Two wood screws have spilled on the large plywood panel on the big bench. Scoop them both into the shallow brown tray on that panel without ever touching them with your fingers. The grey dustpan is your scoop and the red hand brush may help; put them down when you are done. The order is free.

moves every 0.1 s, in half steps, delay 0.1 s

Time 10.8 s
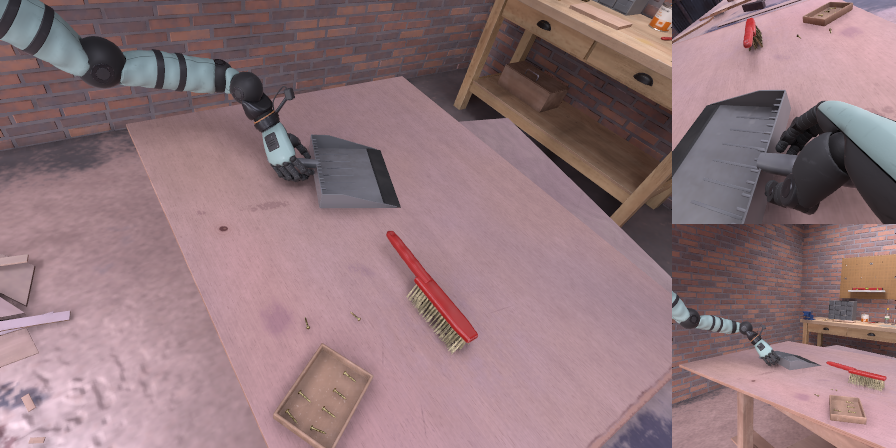C546 R505669459565570529514527405036t515521624i523572625m505572625r487573622l466574609e393613450

Rt500504500m500495500l501495500
Rt500505500i500495500m500495500r500495500l501495500
Rt500505500i500495500m500495500r500495500l501495500
Rt500504500i500495500m500495500r500495500l501495500
Rt500505500i500495500m500495500r500495500l501495500
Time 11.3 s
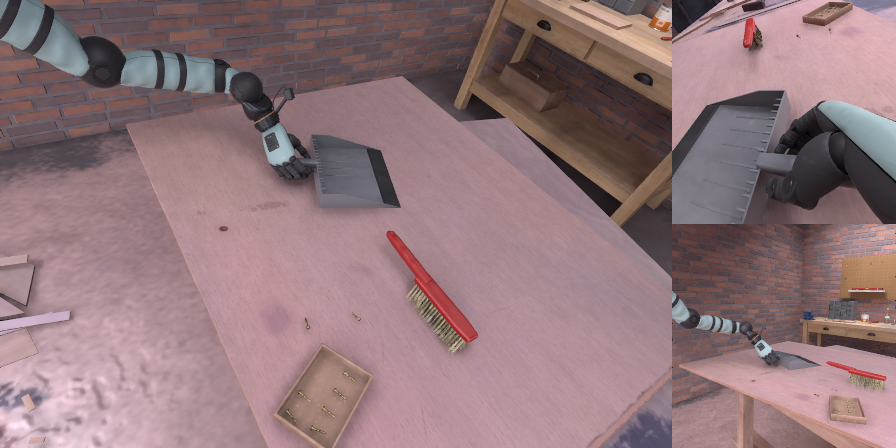C546 R504669459565570529514527405027t515525624i522566625m505567625r487568622l467568609e393613450

Rt500505500i500499500m500495500r500495500l501496500
Rt499500500m500495500r500495500l501496500
Rt500499500m500495500r500494500l501496500
Rm500494500r501494500l501496500
Rm500494500r501494500l501495500
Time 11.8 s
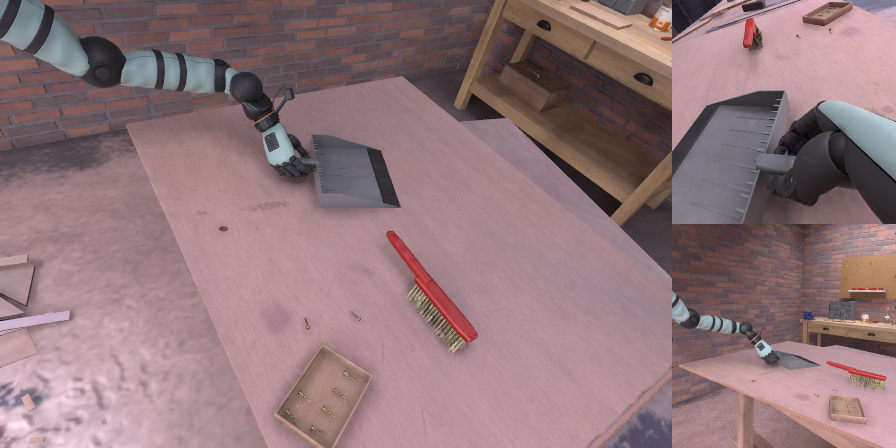C546 R504669459565570529514527405018t515528625i522564626m505558626r488558622l469560609e393613450

Rm500494500r500494500l501495500
Rt501512497i500495498m500497498r500499500
Rt502522494i499490497m500496497
Rt502522493i499490497m500496496
Rt502523492i499487496m500493496
